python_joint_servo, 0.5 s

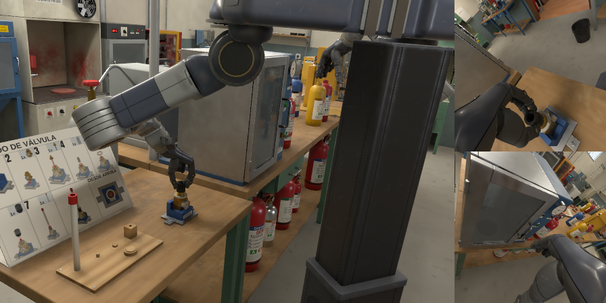R joints 62 78 -51 102 64 -98 25, 498 -320 454, 0 0 -100, 100 0 0, 96, tips 15 -12 123, 21 106 124, 4 106 125, -13 107 122, -28 104 102. L joints 67 59 -103 82 95 -56 -68, 443 214 116, 0 1 -100, -24 97 1, 19, tips 16 -31 124, 24 -65 125, 5 -64 125, -9 -40 58, -21 -40 53. Torso joints 802. Base. Camera -598 495 596, 88 -36 -32, -36 -93 8
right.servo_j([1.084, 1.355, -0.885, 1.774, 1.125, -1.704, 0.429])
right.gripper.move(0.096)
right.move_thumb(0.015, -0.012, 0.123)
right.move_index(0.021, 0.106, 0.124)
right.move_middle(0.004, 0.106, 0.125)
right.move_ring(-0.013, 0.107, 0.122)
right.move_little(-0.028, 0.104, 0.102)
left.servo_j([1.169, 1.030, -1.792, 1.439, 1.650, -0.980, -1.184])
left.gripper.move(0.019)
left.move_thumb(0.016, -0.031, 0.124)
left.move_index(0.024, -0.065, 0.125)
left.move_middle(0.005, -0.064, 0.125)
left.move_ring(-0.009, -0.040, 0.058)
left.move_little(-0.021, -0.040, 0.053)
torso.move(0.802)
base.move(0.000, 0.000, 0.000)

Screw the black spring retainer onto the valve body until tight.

right.servo_j([1.085, 1.356, -0.883, 1.776, 1.127, -1.706, 0.429])
left.servo_j([0.719, 1.133, -1.709, 1.020, 1.831, -1.538, -2.105])
left.gripper.move(0.005)
left.move_thumb(0.016, -0.049, 0.118)
left.move_index(0.023, -0.056, 0.123)
left.move_middle(0.005, -0.055, 0.121)
left.move_ring(-0.010, -0.042, 0.056)
left.move_little(-0.021, -0.041, 0.051)
